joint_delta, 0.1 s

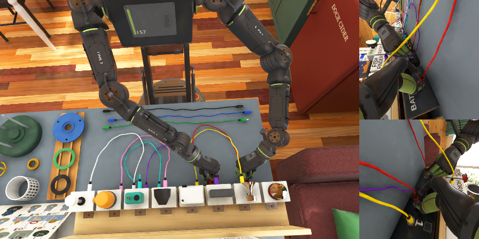R joints 63 -9 -93 45 42 -17 -29, 606 182 43, 73 3 -69, -4 100 0, 1, tips 16 35 124, 17 57 125, 7 45 63, -10 43 56, -22 42 51. L joints 43 48 -52 63 116 -42 -128, 605 321 42, 69 -1 -72, 2 100 1, 1, tips 14 -36 124, 16 -58 125, 7 -45 63, -10 -43 56, -22 -42 51. Torso joints 453. Base. Camera 706 96 988, -37 -2 -93, 5 100 -4

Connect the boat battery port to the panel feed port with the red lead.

R506500492495525503490499t503529487i505473486m500500500r500500500l501500500 L503495500492500499498499t504475489i505525489m500500500r500500500l500500500 B500500500
